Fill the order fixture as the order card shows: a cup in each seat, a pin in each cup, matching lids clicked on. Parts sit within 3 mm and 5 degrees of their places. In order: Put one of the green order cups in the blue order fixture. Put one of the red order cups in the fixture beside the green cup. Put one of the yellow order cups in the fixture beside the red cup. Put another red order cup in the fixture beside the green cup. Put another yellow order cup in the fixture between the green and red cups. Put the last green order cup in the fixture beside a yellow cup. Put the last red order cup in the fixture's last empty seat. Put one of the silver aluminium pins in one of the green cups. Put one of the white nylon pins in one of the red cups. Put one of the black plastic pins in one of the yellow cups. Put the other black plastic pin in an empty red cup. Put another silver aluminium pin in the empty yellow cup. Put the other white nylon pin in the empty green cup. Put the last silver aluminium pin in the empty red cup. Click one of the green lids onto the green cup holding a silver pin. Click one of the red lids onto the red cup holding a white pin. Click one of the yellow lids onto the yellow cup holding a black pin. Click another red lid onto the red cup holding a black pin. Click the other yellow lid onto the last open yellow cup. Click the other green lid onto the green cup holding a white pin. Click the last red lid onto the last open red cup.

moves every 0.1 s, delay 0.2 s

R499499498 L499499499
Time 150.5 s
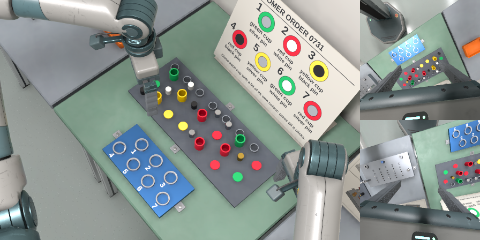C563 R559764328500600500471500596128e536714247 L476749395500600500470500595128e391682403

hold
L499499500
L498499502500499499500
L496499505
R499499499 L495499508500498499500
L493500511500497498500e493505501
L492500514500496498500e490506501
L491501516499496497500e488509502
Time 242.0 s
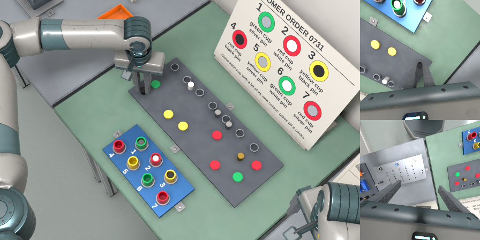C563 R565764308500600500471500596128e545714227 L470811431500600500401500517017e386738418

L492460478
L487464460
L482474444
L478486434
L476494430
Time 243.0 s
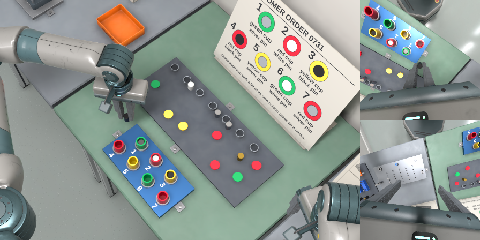C563 R565764308500600500471500596128e545714227 L460797399500600501401500517017e377736415

L491506476
hold
hold
L499500497
hold
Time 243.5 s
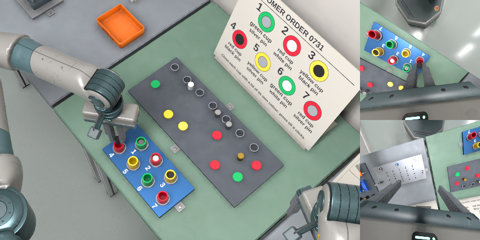C563 R565764308500600500471500596128e545714227 L455799385500600500401500517017e376736415

L499499498
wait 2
L499503499
L499507499
L499512499
L500515499
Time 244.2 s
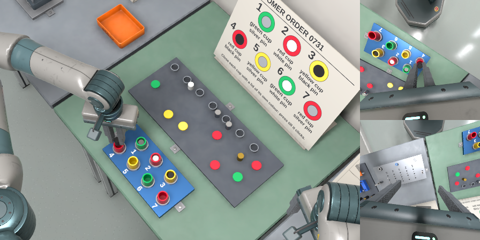C563 R565764308500600500471500596128e545714227 L455799385500600500401500517017e376736415

L500513499
L500510499
hold
hold
hold
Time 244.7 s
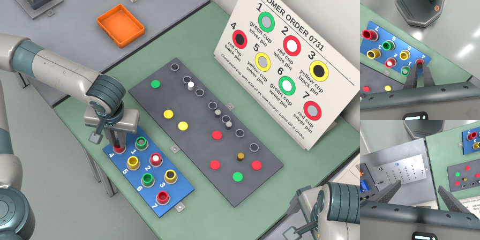C563 R565764308500600500471500596128e545714227 L455805385500600500401500517017e376736415

hold
L499499499500500500512
hold
hold
hold
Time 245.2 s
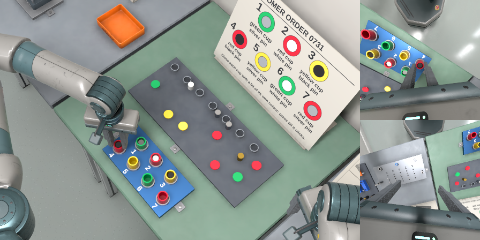C563 R565764308500600500471500596128e545714227 L455805385500600500401500517029e376736415

hold
L500493499
L503487500500500500503
L518484506
L536486513
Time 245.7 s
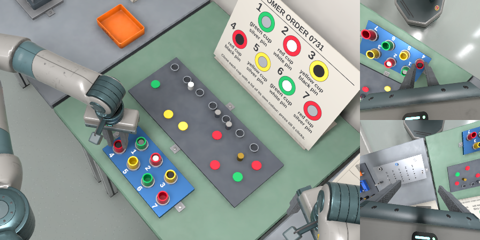C563 R565764308500600500471500596128e545714227 L455805385500600500401500517029e376736415

L552490519
Re499500503 L562495523e560502512
L567497525
L568497526
L568498526
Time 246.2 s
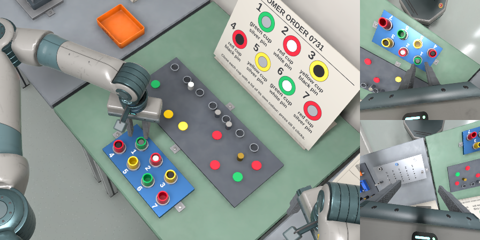C563 R565764308500600500471500596128e545714227 L472801391499600499401500517032e389737418

L569498526
L569499526
L569499526
L567500525
L564501524
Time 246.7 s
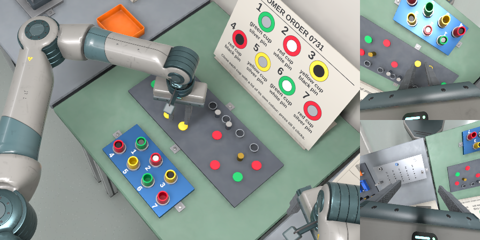C563 R565764308500600500471500596128e545713227 L499801402499600499401499517032e414737420

L554506520e551500490
L543510516e540501490
L527513511
L515512506
hold
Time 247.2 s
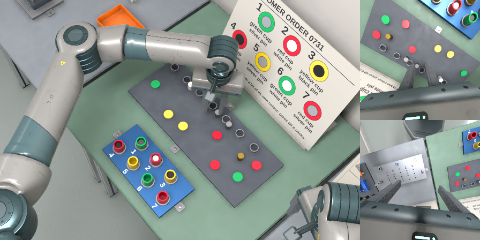C563 R565764308500600500471500596128e545713227 L522803411499600499401499517032e436738416

L502504500
hold
hold
L499499499
hold
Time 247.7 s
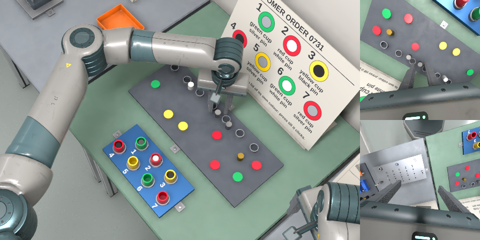C563 R565764308500600500471500596128e544713227 L525806412500600500401500517032e440739415

hold
L499502499
L499506499
L499510499
L499512499
L500509499
L500506499
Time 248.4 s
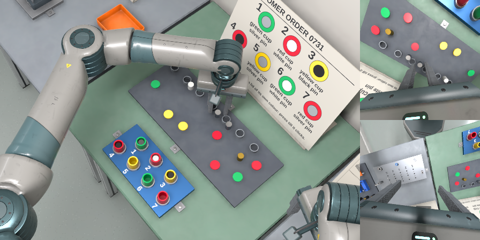C563 R565764308500600500471500596128e544713227 L525808412500600500401500517032e439740415

hold
L499500499
hold
L499498499500500500478
hold
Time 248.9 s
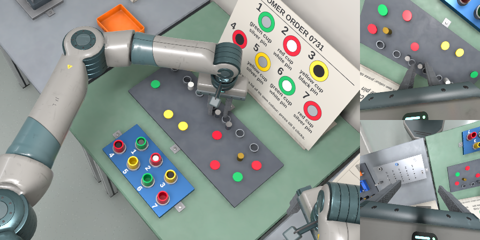C563 R565764308500600500471500596128e544713227 L525811412500600500401500517032e439741415

hold
hold
L499499499500500500493
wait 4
L499492499
L498484498
L492470493
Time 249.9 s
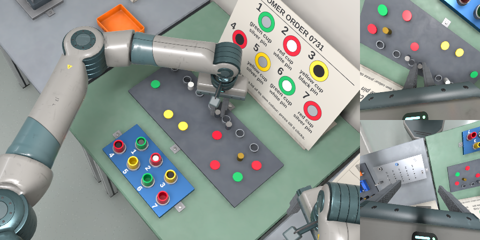C563 R565764308500600500471500596128e544713227 L525811412500600499401500517017e439741415

L482461487
L467464477
L453474468
L444485462e458495508
L439493459e454498508
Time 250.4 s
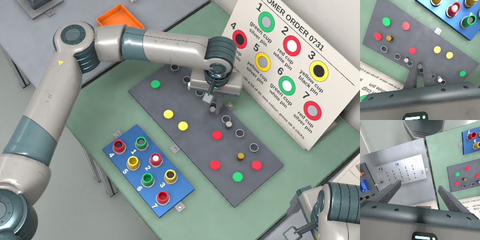C563 R565764308500600500471500596128e545713227 L518800408500600500401500517017e435738417

L437497457e454499506
L436499456e455500504
L436500456e457499502
L436500456
L438500458
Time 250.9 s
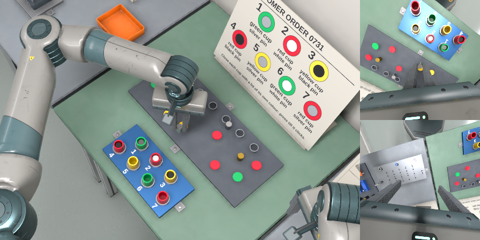C563 R565764308500600500471500596128e545713227 L495797392501600501401501517017e416737420

L441500460
L449501465
L457502470
L470504479
L481505486
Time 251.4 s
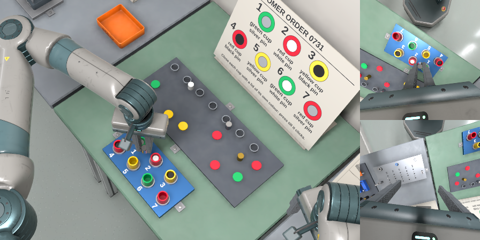C563 R565764308500600500471500596128e545713227 L472797377501600500401501517017e400736420

L490504492
hold
hold
hold
hold
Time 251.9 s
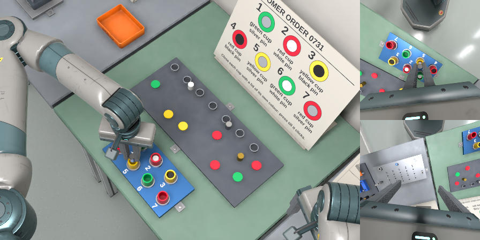C563 R565764308500600500471500596128e545713227 L466799372500600500401500517017e395737419

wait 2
L499502499
L499507499
L499512499
L499515499
L499514499
L500510499
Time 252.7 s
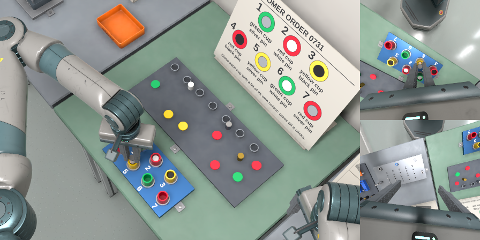C563 R565764308500600500471500596128e545713227 L465802372500600499401500517017e395737419

hold
L500502499
hold
hold
hold
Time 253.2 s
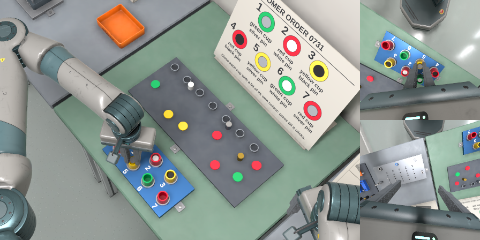C563 R565764308500600500471500596128e545713227 L466806372500600499401500517017e395738419

L499499498501500500512
hold
hold
hold
L500497500
L500492501
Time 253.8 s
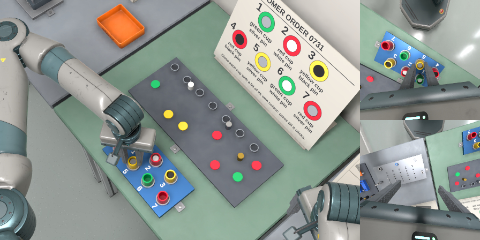C563 R565764308500600500471500596128e545713227 L465806372500600500401500517029e395738419

L503487504500500500503
L511485517
L520485531
L529489546
L534493555
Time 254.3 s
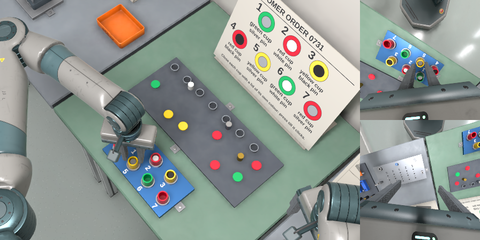C563 R565764308500600500471500596128e545713227 L467803374500600500401500517032e395738419

L537497559
L539499561
Re499500503 L539499561501500499500e524498502
L539499562
L539499562
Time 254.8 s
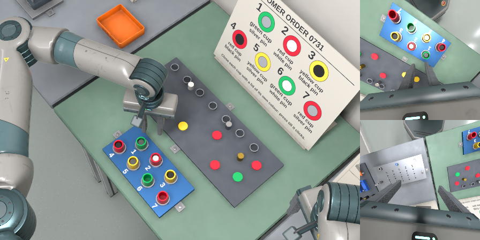C563 R565764308500600500471500596128e545713227 L480800395499600499401499517032e399738420

L539499562
L538500560
L536502557
L530506548
L524511538
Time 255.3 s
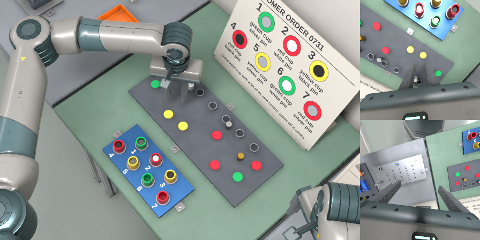C563 R565764308500600500471500596128e544713227 L496800420499600499401500517032e411737420

L515513524
L508513513
L503509505
hold
hold
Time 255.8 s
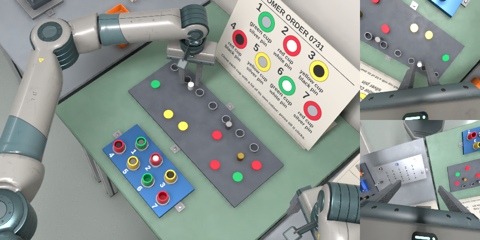C563 R565764308500600500471500596128e544713227 L505805435500600499401500517032e421739419

L500499499
hold
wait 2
L499502499
L499506499
L499510499
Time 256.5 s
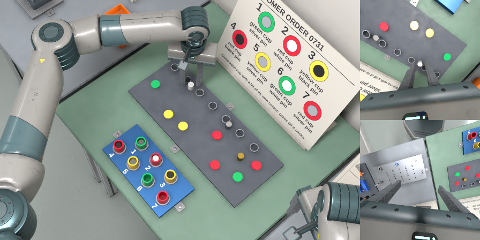C563 R565764308500600500471500596128e544713227 L506806435500600500401500517032e421739419

L499512499
L500509498
L500505498
hold
L499500499
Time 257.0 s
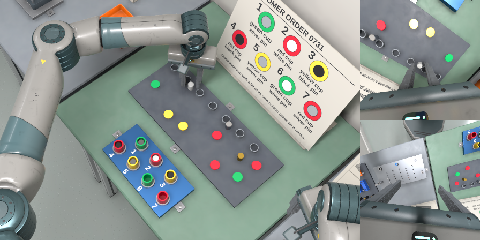C563 R565764308500600500471500596128e544713227 L506810435500600500401500517032e421741419

L499499499500500500478
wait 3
L499499499500500500493
hold
hold
L499493499
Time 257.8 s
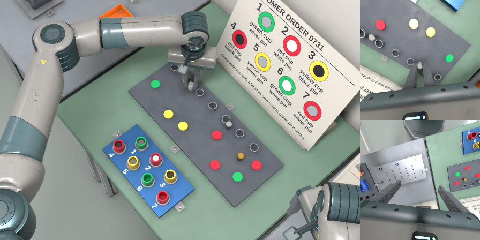C563 R565764308500600500471500596128e544713227 L506811435500600500401500517017e422741419

L499485497
L497471490
L493461481e494488502
L486463464e487488501
L479473450e481490501
L475485439
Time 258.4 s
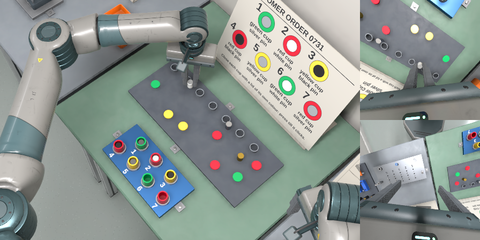C563 R565764308500600500471500596128e544713227 L504802432500600500401500517017e420739419

L473493434
L472497431
L471498430
L471499430
L471499430
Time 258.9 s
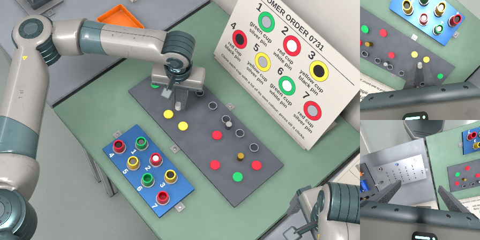C563 R565764308500600500471500596128e545713227 L495797408501600501401500517017e411736420

L471500430
L472500430
L473500432
Re499500503 L474500436e515497500
Re500504503 L477501444
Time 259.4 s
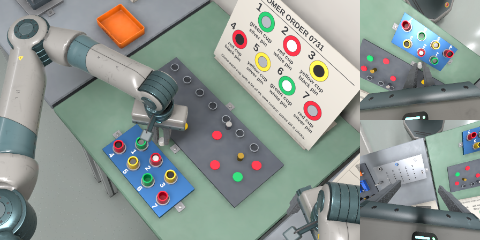C563 R565764308500600500471500596128e545713227 L484797381500600501401500517017e409737420

L481502454
L486504467
L491505479
L495504488
hold
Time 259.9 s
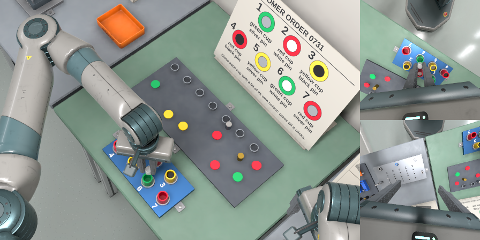C563 R565764308500600500471500596128e545714227 L476798362500600500401500517017e414736420

L499500497
hold
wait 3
L499502499
L499507499
L499512499
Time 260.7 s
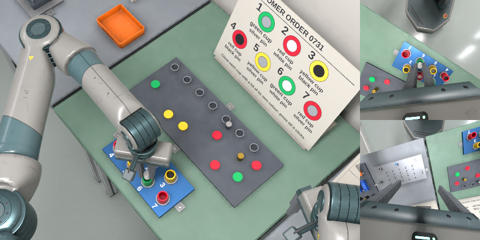C563 R565764308500600500471500596128e545714227 L476799360500600500401500517017e416736420

L499515499
L500514499
L500510498
L499506498
hold
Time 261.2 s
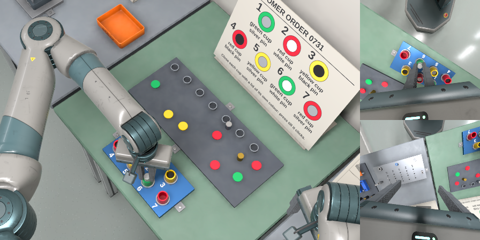C563 R565764308500600500471500596128e545714227 L476804360500600500401500517016e416738420

L499500499
hold
hold
L500499499500500500512
hold
hold
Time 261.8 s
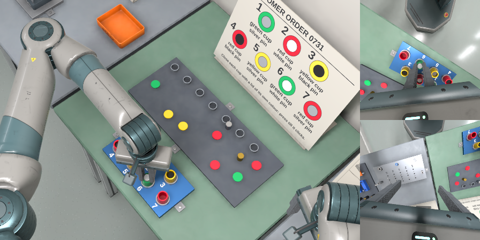C563 R565764308500600500471500596128e545714227 L476806360500600500401500517016e415739420

hold
L500496499
L501490500
L509486506500500500503
L521484515
